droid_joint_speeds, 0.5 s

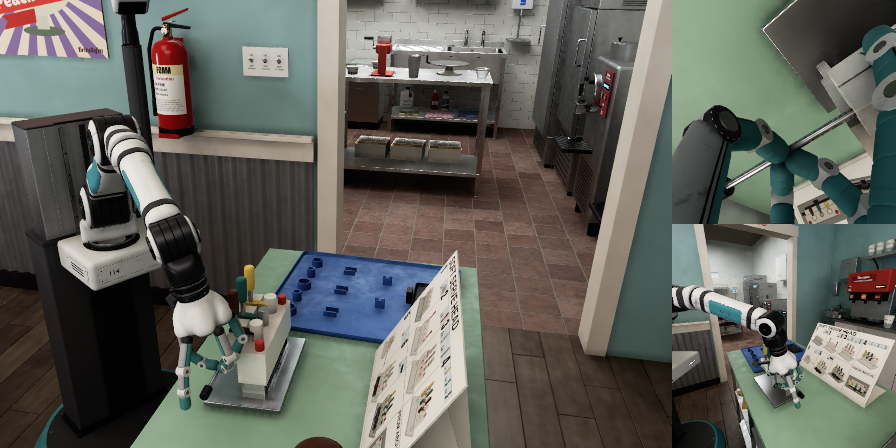R joints 15 42 64 12 64 -53, 762 -138 118, 23 13 -96, 80 54 26, 3, tips 0 -9 132, 89 -29 145, 5 7 133, -7 8 134, -90 -29 145. Torso joints 553. Camera 1489 -605 756, -64 66 -39, 72 70 1

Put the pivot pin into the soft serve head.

[-0.03, -0.08, 0.13, 0.00, -0.06, 0.02, 1.00, 0.000, 0.000, 0.000, 0.000, 0.000, 0.000, 0.000, 0.000, 0.000, 0.000, 0.000, 0.000, 0.000, 0.000, 0.000, 0.000]
